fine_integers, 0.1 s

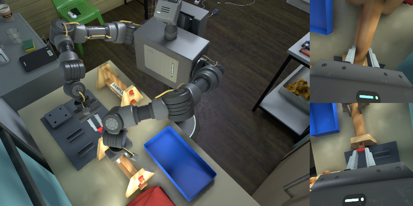R 580 -34 984, 10 49 -86, 98 -19 0, 22. L 614 133 920, 0 0 -100, 98 -19 0, 32. Base. Camera 810 467 1880, -45 -34 -83, -60 80 0
58047,-3355,98381,-21225,-17495,-5737,2250,61356,13298,91968,-24207,-19959,20,3230,0,0,0

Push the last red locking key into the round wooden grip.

58276,-2624,98161,-21235,-17491,-5737,0,61358,13288,91958,-24211,-19923,-4,2286,-2,0,4
